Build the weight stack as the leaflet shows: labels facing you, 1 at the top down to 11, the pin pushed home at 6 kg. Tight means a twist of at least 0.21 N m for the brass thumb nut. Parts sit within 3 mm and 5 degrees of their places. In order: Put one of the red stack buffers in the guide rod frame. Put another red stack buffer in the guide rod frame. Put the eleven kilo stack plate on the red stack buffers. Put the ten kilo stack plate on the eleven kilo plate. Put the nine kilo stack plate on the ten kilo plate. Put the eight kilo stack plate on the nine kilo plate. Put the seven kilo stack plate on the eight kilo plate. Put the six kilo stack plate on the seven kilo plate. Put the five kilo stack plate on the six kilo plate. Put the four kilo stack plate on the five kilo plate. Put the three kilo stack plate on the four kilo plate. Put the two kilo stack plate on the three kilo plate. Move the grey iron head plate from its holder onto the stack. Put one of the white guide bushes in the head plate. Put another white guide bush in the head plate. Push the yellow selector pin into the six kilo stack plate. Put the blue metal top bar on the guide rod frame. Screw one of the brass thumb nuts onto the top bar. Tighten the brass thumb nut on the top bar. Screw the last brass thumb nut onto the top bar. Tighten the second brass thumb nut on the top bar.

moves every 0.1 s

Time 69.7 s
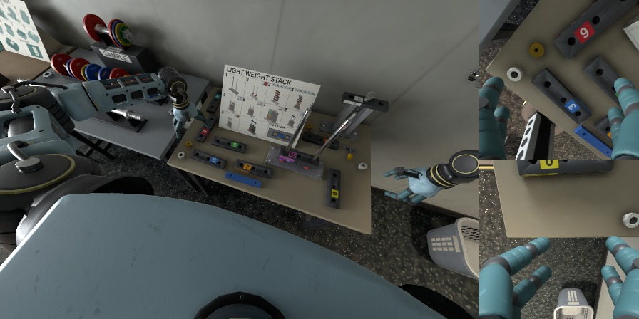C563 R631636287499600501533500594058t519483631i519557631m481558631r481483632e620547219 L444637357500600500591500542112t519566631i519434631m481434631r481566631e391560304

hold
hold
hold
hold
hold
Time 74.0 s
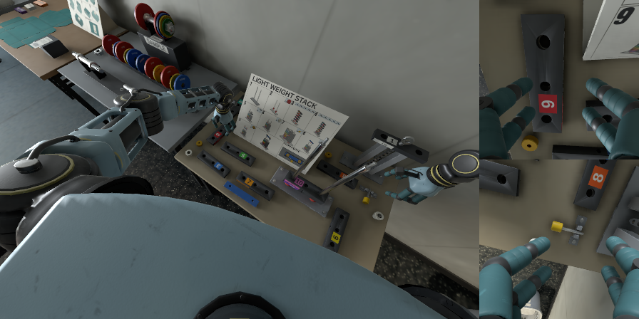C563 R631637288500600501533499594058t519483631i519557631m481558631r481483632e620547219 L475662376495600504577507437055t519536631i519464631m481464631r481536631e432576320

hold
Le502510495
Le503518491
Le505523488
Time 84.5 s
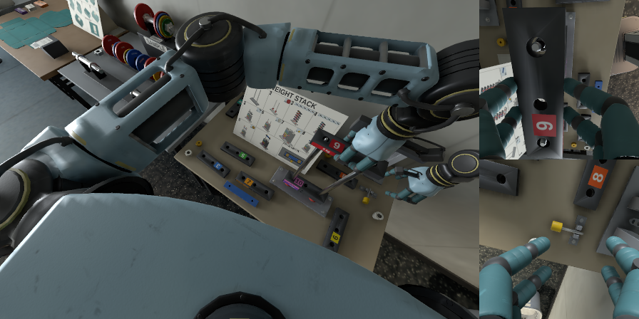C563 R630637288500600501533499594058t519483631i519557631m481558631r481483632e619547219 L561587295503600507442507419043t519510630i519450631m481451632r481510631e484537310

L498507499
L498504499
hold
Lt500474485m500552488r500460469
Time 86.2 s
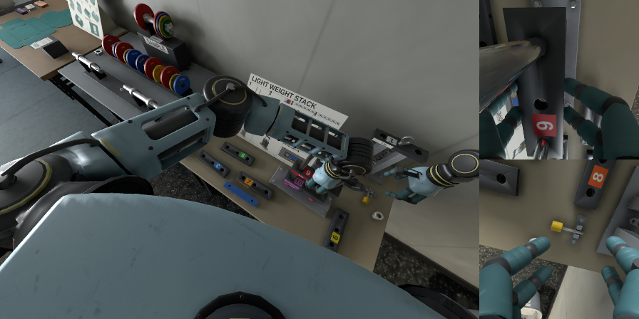C563 R630637288500600501533499594058t519483631i519557631m481558631r481483632e619547219 L561636295503600506442507419043t519510631i519451631m481451632r481510631e486559308

L498559499
L498548499
L498535500
L499521500
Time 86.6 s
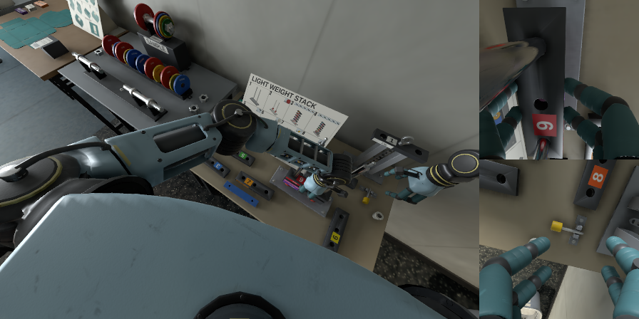C563 R630637288500600501533499594058t519483631i519557631m481558631r481483632e619547219 L561653295503600506442507419043t519510631i519451631m481451632r481510631e488568302

L499513501e502514491
Le501511494
hold
L499499500
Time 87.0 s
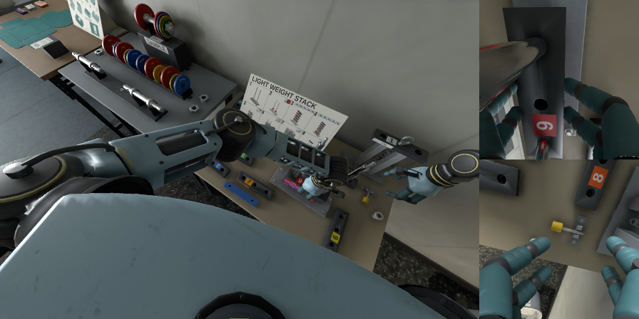C563 R631637288500600501533499594058t519483631i519557631m481558631r481483632e619547220 L561656295503600507442507419043t519510631i519451631m481451632r481510631e488572300

hold
hold
Lt500504499i500493500m500493500r500493495
Lt500514499i500492500m500492500r500508499
Lt500515498i500492499m500492499
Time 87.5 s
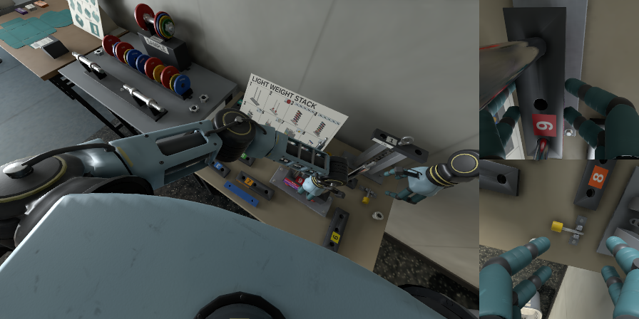C563 R631637288500600501533499594058t519483631i519557631m481558631r481483632e620547220 L561656295504600507442508419055t519517630i519446632m481446632r481513630e488572300

Lt500515500i500491499m500491499r500508499
L499502500500500500500t500500501i500496500m500496500r500506500
Lt500494502i500499500m500499500r500501501
L498501499t500491501i500502500m500502500r500499501
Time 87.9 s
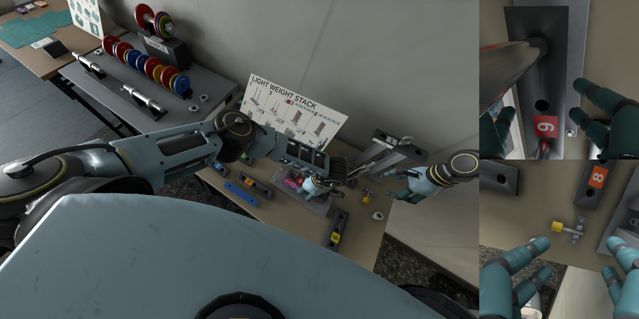C563 R631637288500600501533499594058t519483631i519557631m481558631r481483632e619547220 L561656295504600507442508419063t519521631i519441631m481441631r481519630e488572300

Lr500498501
hold
Lr500499500
Lr500499500
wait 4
L500499499
hold
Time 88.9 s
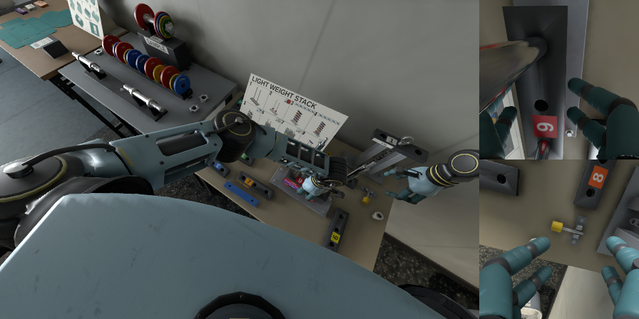C563 R631637288500600501533499594058t519483631i519557631m481558631r481483632e619547220 L561656295504600507442508419058t519517631i519443631m481443631r481517631e488572300

hold
hold
hold
R497501505500492500500 L497489498
R496503511500482500500 L496479497
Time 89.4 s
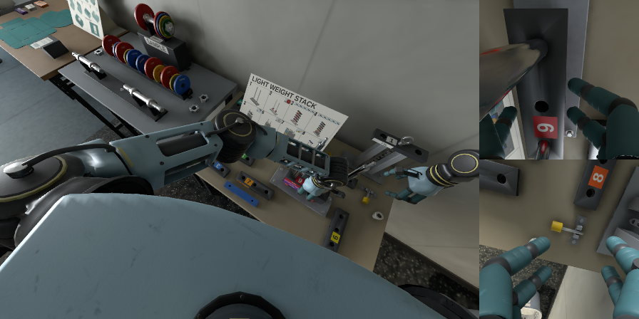C563 R631637288500600501532499595058t519483631i519557631m481558631r481483632e619547220 L561656295504600507442508419058t519517631i519443631m481443631r481517631e489572300

R493507521500468500500 L495470493500497500500
R489511530501457500500 L492466488500493500500
R486515534501450500500 L485462475501488500500
R484517535502446500500 L475457464502485500500
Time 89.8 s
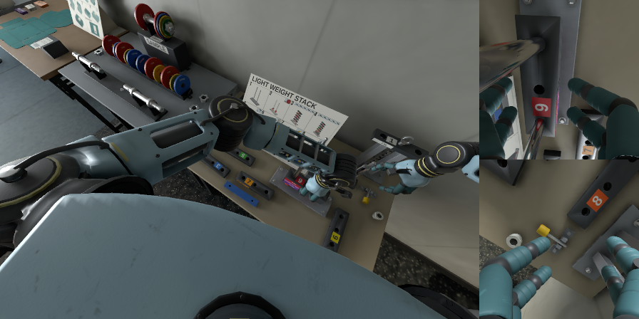C563 R628640297499600501490499599058t519483631i519557631m481558631r481483632e618549230 L559645291504600508447508416058t519517631i519443631m481443631r481517631e486567305

R483518532502445500500e490509538 L464451458502484500500
R481519530502444500500e489513535 L455446459503484500500
R481520527502444500500e488513533 L447442467503485501500e481470522
R480521525502444500500e487517530 L442439476502485501500
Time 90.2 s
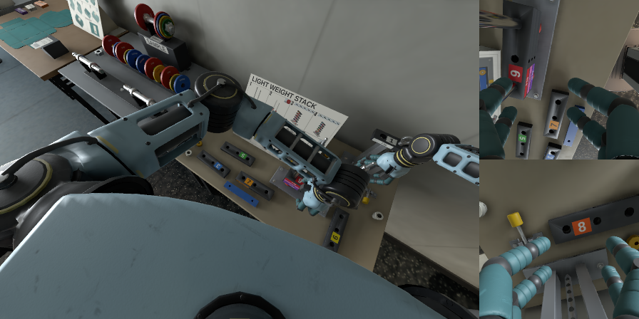C563 R623647307498600501433498574058t519483631i519557631m481558631r481483632e615552241 L547628278503599511463512408058t519517631i519443631m481443631r481517631e481558312

R481521522502444501500e486517527 L439438489501486501500
R481521519501445501500e485518525 L438438499501487501500
R481520516501445501500e485518523 L438439510501489502500
R482519514501444501500e484517522 L438440517500490502500
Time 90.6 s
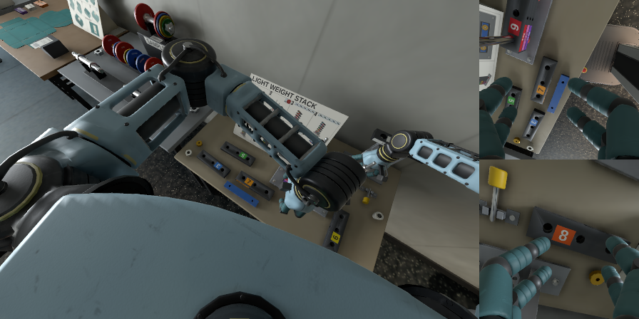C563 R617654314496600500402496520058t519483631i519557631m481558631r481483632e611558250 L527608277502599513477513404058t519517631i519443631m481443631r481517631e470548321

R483517511501444501500 L439442524500490502500
R484515509501444501500 L439443530499491502500
R487513506500445501500 L440446535499491502500e424470509
R489511504500446501500 L440447539499492502500e418470501
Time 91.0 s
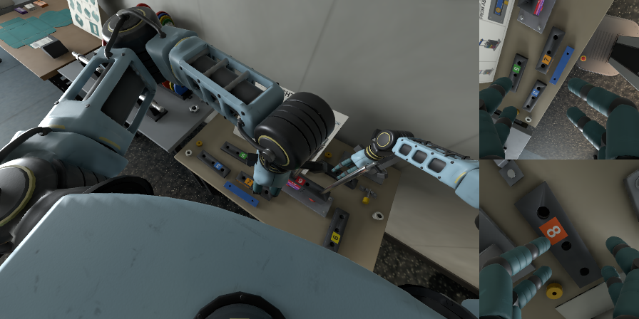C563 R612660318495600497410494457058t519483631i519557631m481558631r481483632e606563255 L508589286500599512487512402058t519517631i519443631m481443631r481517631e448540326

R493507502500454501500 L442450543499492502500e417475493
R495503501500464501500 L442451546498492501500e414482484
R497501500500478500500 L443454550498492501500e418486476
R498500499500489500500 L443457553497493501500e426492471
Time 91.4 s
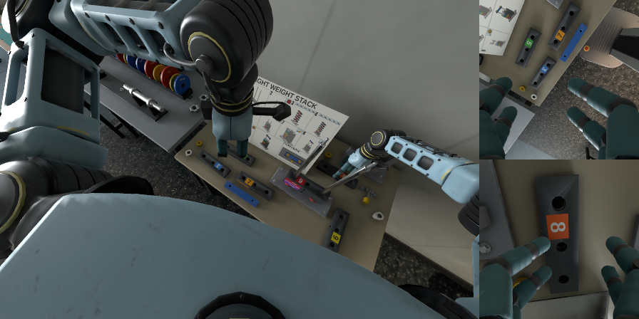C563 R610662318495600494438492422058t519483631i519557631m481558631r481483632e604565257 L489573301499599510496510401058t519517631i519443631m481443631r481517631e420532322

L444460556497493501500e438501471
L445464559497493500500e450507473
L445468562498493500500e459506474
L446474564498494500500e468503477
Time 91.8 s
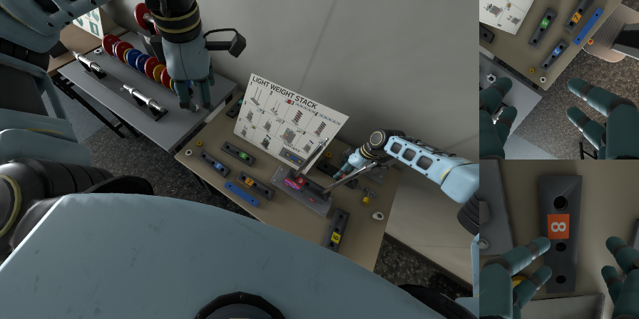C563 R611662318495600494441493420058t519483631i519557631m481558631r481483632e604565258 L472561320499600506504506400058t519517631i519443631m481443631r481517631e401533313

L446482566498494500500e477504482
L447490567497494500500e485505488
L451504564497494500500
L456517558498494500500
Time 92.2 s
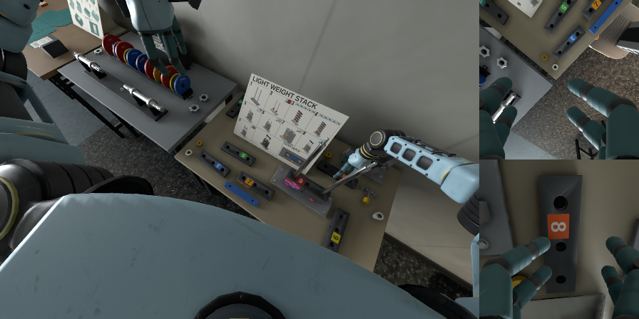C563 R611662318496600494440493420058t519483631i519557631m481558631r481483632e604565258 L455556342500600502510502401058t519517631i519443631m481443631r481517631e394534308

L466534547499495500500
L474545535
R500499499 L484547522500498501500
L491542512
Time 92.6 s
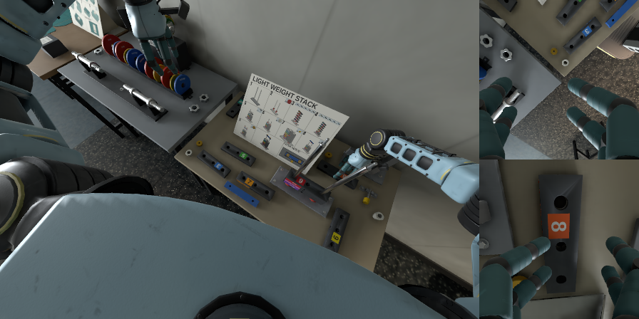C563 R611662318496600494440493420058t519483631i519557631m481558631r481483632e604565257 L446569355500600500515500401058t519517631i519443631m481443631r481517631e392539306

L496528505
L499515501501499500500
hold
hold
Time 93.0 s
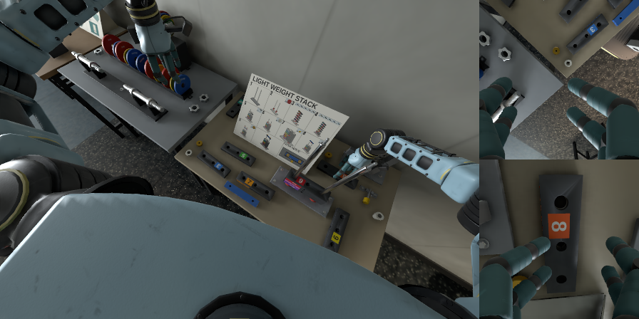C563 R611662318495600494440493420058t519483631i519557631m481558631r481483632e604565257 L445576356500600500516501401058t519517631i519443631m481443631r481517631e391541305

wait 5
L501499498
hold
hold
hold
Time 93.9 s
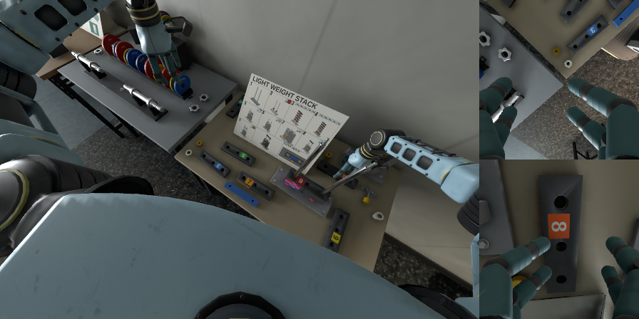C563 R611662318495600494440493420058t519483631i519557631m481558631r481483632e604565257 L445576356500600501516501401058t519517631i519443631m481443631r481517631e391541305

hold
Rt500486500r500489500
hold
Rr500489500
Rr500492500
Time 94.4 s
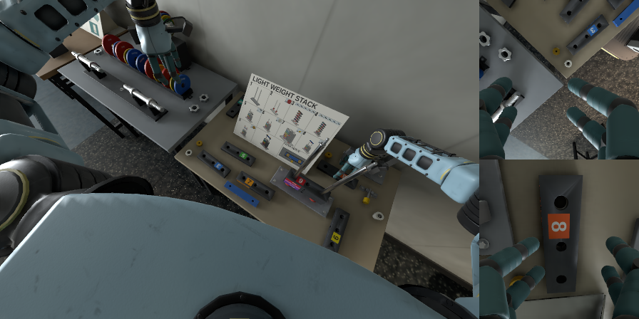C563 R611662318495600494440493420071t519470631i519557631m481558631r481474632e604565257 L445576356500600501516501401058t519517631i519443631m481443631r481517631e391541305

hold
hold
hold
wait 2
R500508499
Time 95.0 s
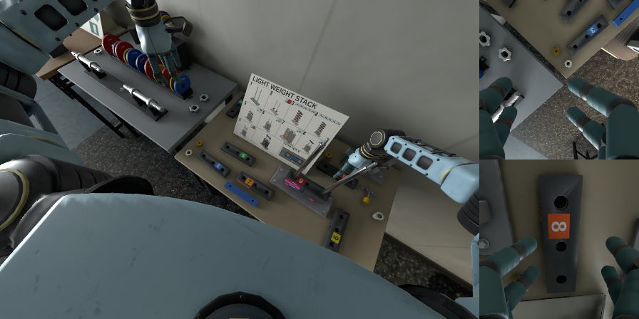C563 R611662318495600494440493420072t519469631i519557631m481558631r481469632e604565257 L445576356500600501516501401058t519517631i519443631m481443631r481517631e391541305

R500516499
R500522499
R500522499
R500520499501500499500
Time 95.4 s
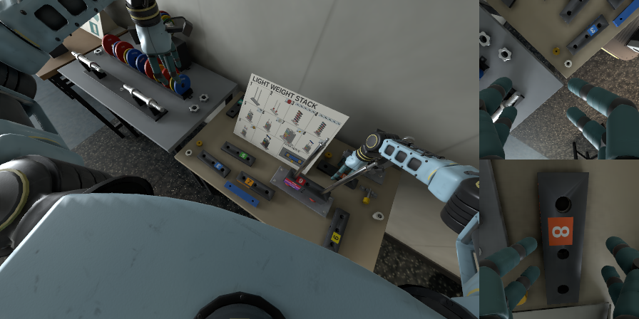C563 R611668318495600494440492420072t519469631i519557631m481558631r481469632e601570259 L445576356500600501516501401058t519517631i519443631m481443631r481517631e391541305

R499517499
R499511499
hold
hold
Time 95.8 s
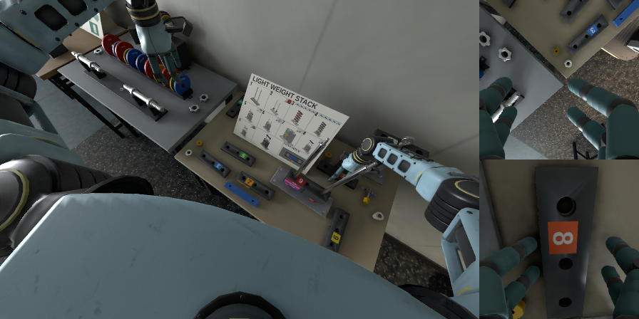C563 R611673318496600495440493420072t519469631i519557631m481558631r481469632e598573260 L445576356500600501516501401058t519517631i519443631m481443631r481517631e391541305

R500500498
Rr500499499
Rr500498499
Rr500498498
Rt500499500r500499499
hold
R500499498r500501501
Rt500498499
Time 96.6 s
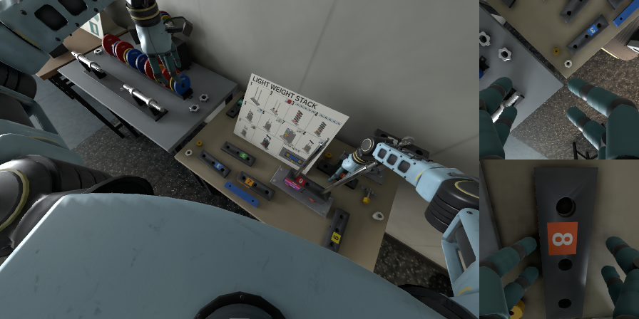C563 R611673318496600495440494420073t519469631i519557631m481558631r481468630e598573260 L445576356500600501516501401058t519517631i519443631m481443631r481517631e391541305

hold
Rt500500499
Rt500501500
Rt500501501
Rt500511501r500510500
hold
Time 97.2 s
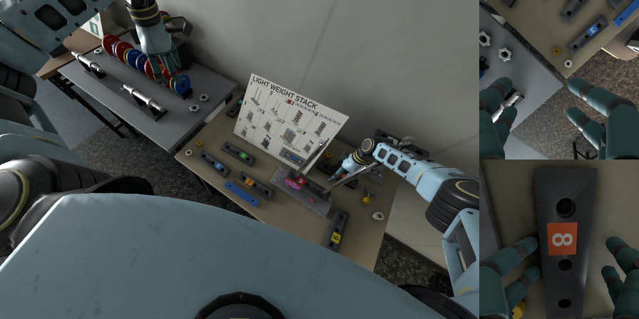C563 R611673318496600495440493420069t519473631i519557631m481558631r481472631e598573260 L445576356500600501516501401058t519517631i519443631m481443631r481517631e391541305

hold
Rt500506500r500506500
Rt500508499r500508500
Rt500509498r500509499
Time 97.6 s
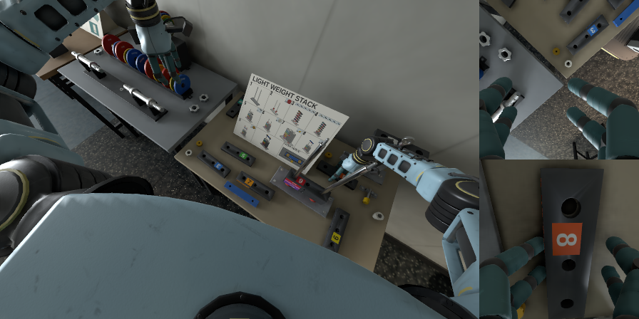C563 R611673318496600495440494420062t519480632i519557631m481558631r481479632e598573260 L445576356500600501516501401058t519517631i519443631m481443631r481517631e391541305

Rr500510498
Rt499505497
Rt499501498r500504497
Rt499496499r500499498
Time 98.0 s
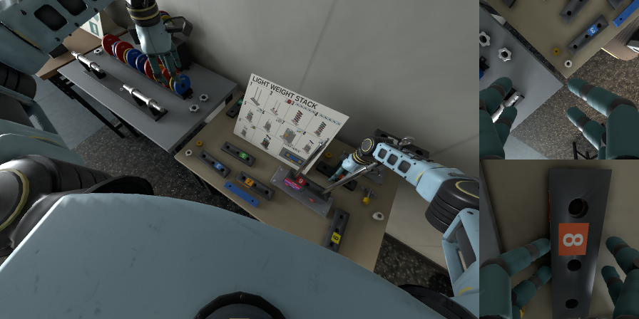C563 R611673318496600495440493420058t518484629i519557631m481558631r481484630e598573260 L445576356500600501516501401058t519517631i519443631m481443631r481517631e391541305

R499499498
Rt501495502r500491502
Rr500493502 L500500499
Rt501499502r500496502
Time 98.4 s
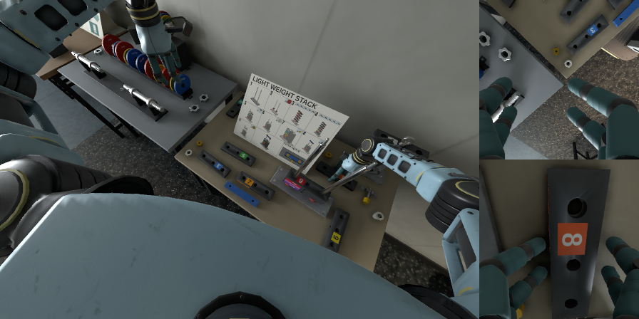C563 R611673318496600495440493420063t519478631i519557631m481558631r481477631e598573260 L445576356500600501516501401058t519517631i519443631m481443631r481517631e391541305

Rt500504501i500496500m500496500r500504501
Rt500505500r500505500
Rt500506500i500496500m500496500r500506500
Rt500506500i500496500m500496500r500506500
